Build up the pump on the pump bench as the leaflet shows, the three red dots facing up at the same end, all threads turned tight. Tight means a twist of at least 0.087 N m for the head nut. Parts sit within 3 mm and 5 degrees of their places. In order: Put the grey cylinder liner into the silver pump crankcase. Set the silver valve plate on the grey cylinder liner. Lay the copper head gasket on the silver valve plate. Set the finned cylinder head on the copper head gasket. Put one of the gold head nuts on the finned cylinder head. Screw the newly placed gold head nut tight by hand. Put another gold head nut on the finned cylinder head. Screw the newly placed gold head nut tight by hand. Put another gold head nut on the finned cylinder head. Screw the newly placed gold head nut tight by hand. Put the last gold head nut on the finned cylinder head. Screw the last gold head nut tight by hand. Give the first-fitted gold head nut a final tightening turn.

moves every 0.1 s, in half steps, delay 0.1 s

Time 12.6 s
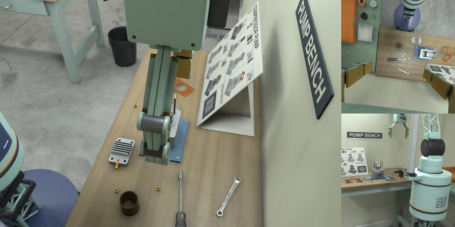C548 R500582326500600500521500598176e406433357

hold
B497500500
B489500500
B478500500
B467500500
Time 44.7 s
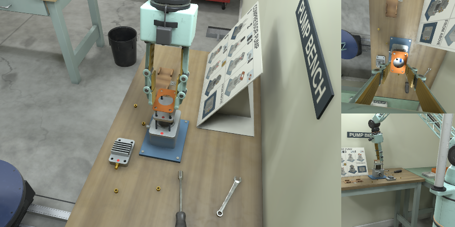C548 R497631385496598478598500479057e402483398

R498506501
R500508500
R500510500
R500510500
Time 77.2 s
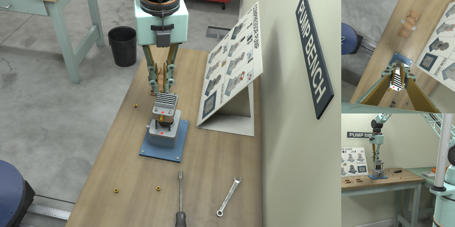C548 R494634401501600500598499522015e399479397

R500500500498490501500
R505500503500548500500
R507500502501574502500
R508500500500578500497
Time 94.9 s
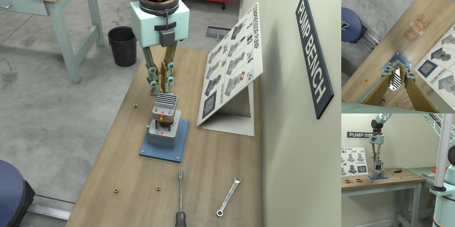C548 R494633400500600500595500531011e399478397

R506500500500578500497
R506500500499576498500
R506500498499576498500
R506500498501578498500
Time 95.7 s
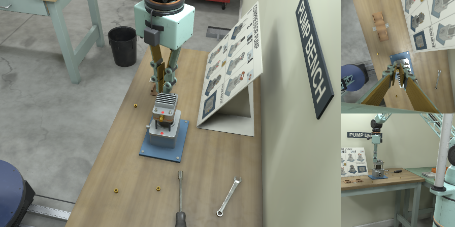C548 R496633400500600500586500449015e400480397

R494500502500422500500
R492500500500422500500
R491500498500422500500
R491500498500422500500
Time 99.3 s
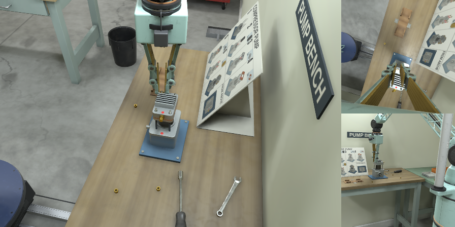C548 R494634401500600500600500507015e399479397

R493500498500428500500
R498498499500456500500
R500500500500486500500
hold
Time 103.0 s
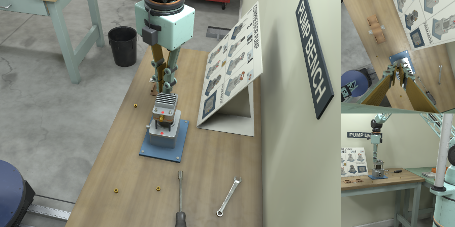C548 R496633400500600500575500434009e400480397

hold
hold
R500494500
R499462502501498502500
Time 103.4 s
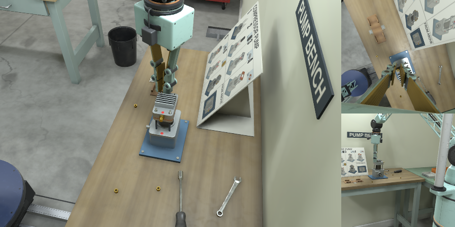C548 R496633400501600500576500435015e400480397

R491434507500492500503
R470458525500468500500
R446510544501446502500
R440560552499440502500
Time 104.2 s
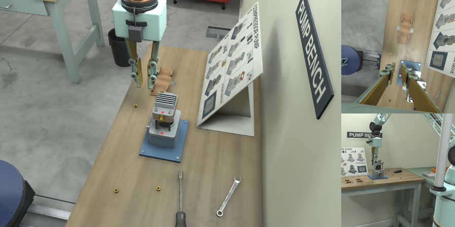C548 R480641413500600499599500486023e395475405

R459604532502460499500
R474594520502476501500
R488572510502490499500
R499538502502496499500
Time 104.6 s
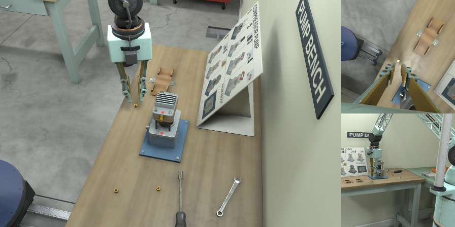C548 R471664420500600499599500516023e402484411

R498512499
hold
hold
hold
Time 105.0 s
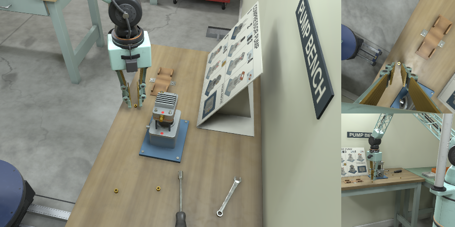C548 R471669421500600500598500518023e404487411

R500510500
R502522501500502500500
R502526501
R500522500500502500500
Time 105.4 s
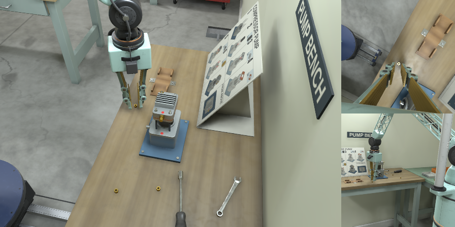C548 R471671421500600500598500518023e405489411

R500514500
hold
hold
hold
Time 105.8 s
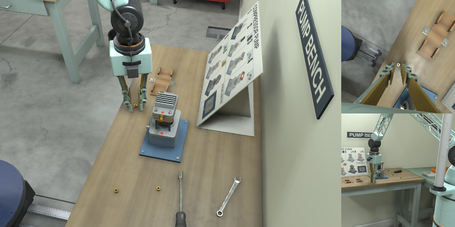C548 R471674421500600500599500517023e407491411

hold
hold
R500500500500500500484
hold
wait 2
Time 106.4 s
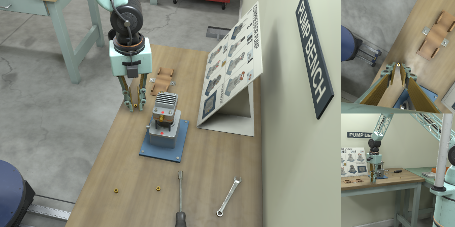C548 R471674421500600500599500517012e407491411

hold
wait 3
R500466500
R500430500
R498402501
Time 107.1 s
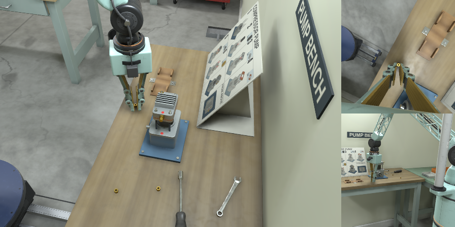C548 R471672421500600500599500517009e406489411

R502398499
R506392490
R513392480
R525406462499496502500
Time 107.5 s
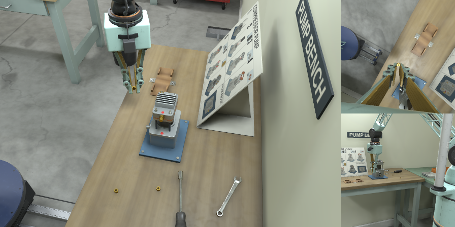C548 R472649420501600500599499517009e395475409

R536418444499494502500
R548434428501494502500
R555448420501494502500
R557456415499494502500
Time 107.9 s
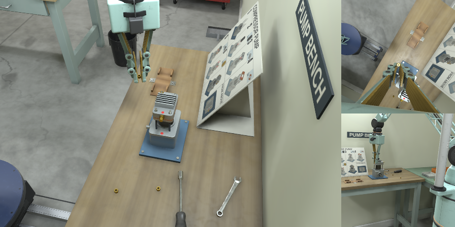C548 R479630409501600500598499520009e389468401

R557456415498494501500
R559460413498494501500
R559470413498494499500
R554504418499494498500
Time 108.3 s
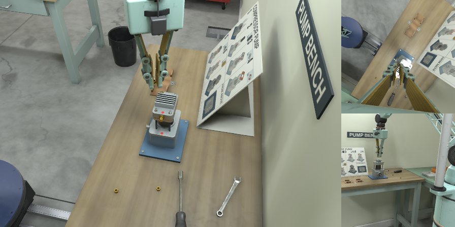C548 R492620390499600500597501525009e393472391

R545538431499496498500
R529560456498498499500
R510558485
R501536496
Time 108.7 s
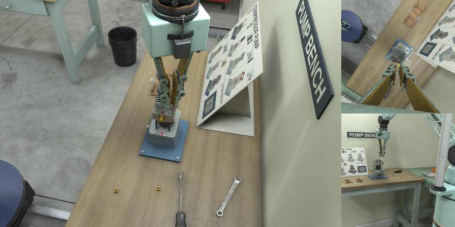C548 R501625376498600501596501528009e401481383

hold
R500500500
hold
hold
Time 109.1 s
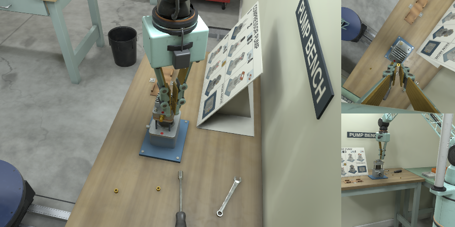C548 R501630376500600500596500528009e402482383

hold
hold
R500502500
R500504500500498500500
R499506498
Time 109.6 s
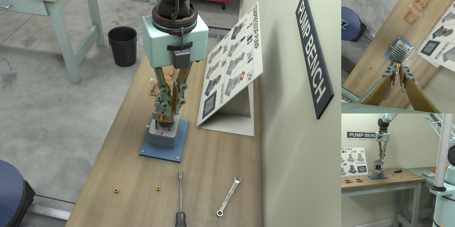C548 R501630376500600500596500528009e402482383

R499506498
R500506500
R500506500
R500508500
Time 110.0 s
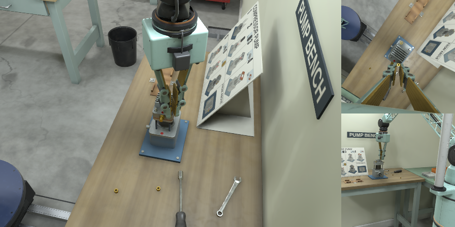C548 R501631376500600500596500529009e402483383

R500508500
R500506500
hold
hold
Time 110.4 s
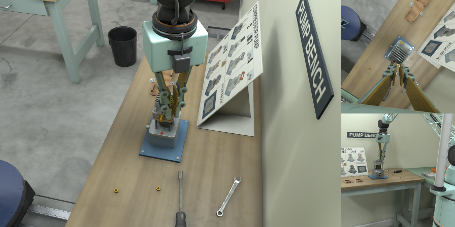C548 R502633376500600500596500529009e403484383

R496502499500528500500
R494502500500556500500
R494502500500566500500
R494502500500566500500
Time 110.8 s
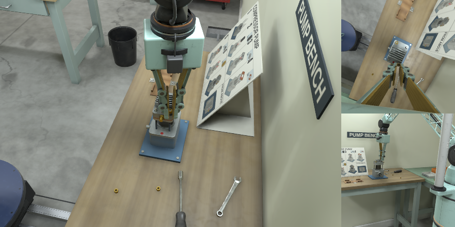C548 R501633376500600500600500502009e402483383

R494502502500564500500
R494502502501564502500
R494502502501564502500
R495502504501560502505
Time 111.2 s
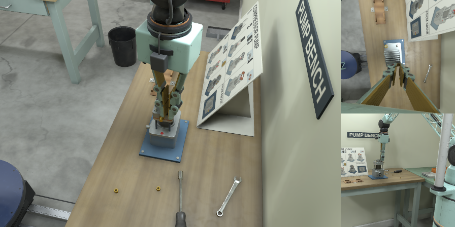C548 R499633376501600500589499453009e401482383

R497502503501536502500
hold
R500498500500500500500
R500498500500494500500
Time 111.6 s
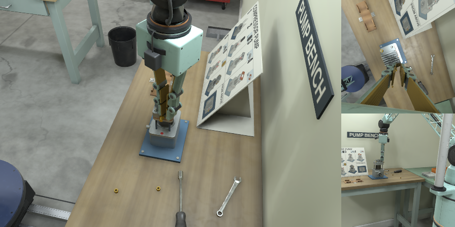C548 R499633376500600500576500435015e401482383

R501500498500466500500
R505502496500436500500
R507500496500424500500
R508500498500424500500
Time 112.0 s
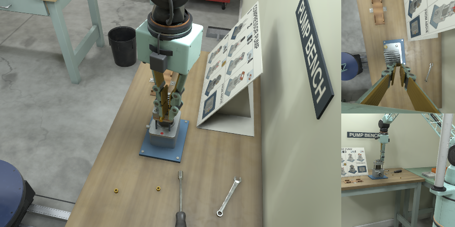C548 R500633376500600500593500463015e402482383

R508502498500424500500
R508502500500422500500
R509502502500422500500
R507502502500434500494
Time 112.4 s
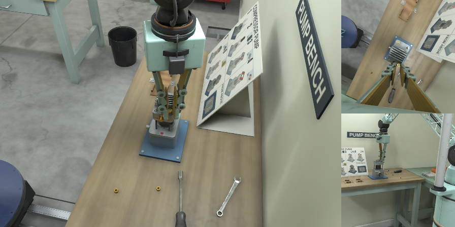C548 R501633376500600500598500522015e403484383

R500502500500490500500
R496502499500550500500
R491500498500576500497
R492500500500578500500
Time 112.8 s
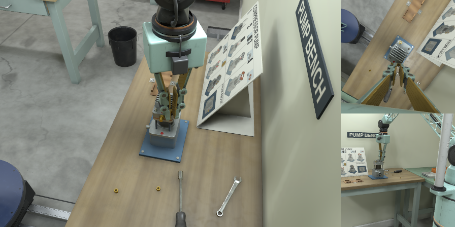C548 R501633376500600500599500516010e403484383

R492500500500578500500
R492500502501578502500
R492500502501576502500
R495500504501566502505
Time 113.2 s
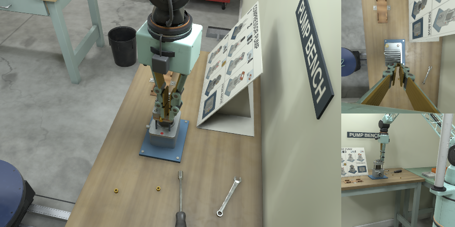C548 R500633376501600500591499457009e402482383

R498500501501512502500
R503500497501450502500
R505500496500424500500
R508500498500422500500
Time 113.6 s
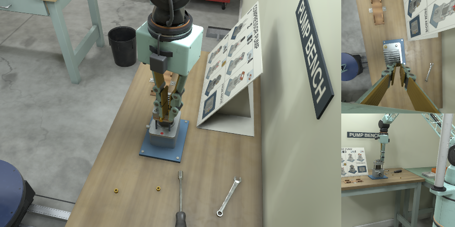C548 R500633376500600500593500462015e402483383

R508500500500422500500
R508500500500422500500
R507500502500422500500
R507500502500434500494
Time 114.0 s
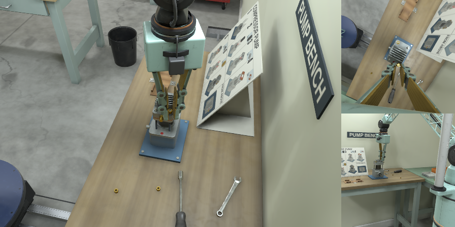C548 R501633376500600500598500522015e403484383

R502500499500490500500
R495500497500550500500
R493500498500576500500
R492500500500578500497
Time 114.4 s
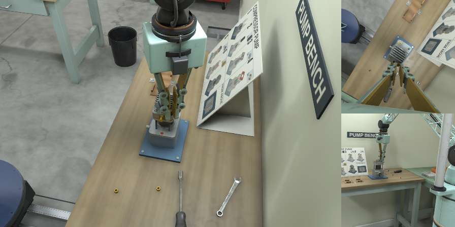C548 R501633376500600500599500516010e403484383

R492500500500578500500
R492500502500578500500
R492500502501576502500
R495500504501566502505
